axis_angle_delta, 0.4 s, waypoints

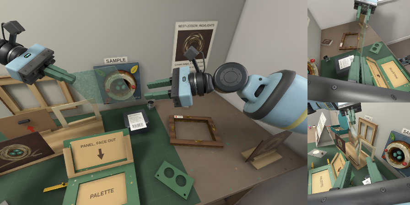R 508 98 326, 3 96 -29, 95 6 29, 34. L 480 345 354, 20 -85 -50, -95 -5 -29, 2. Base. Camera 184 18 522, 79 17 -59, 21 -98 0

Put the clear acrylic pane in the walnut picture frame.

right position: -0.6 4.9 -0.9; rotation: 0.96 0.07 0.29 12.4
left position: 0.0 0.0 0.0; rotation: -0.89 0.04 0.46 0.1; gripper: 0.0
base: 0.0 0.0 0.0
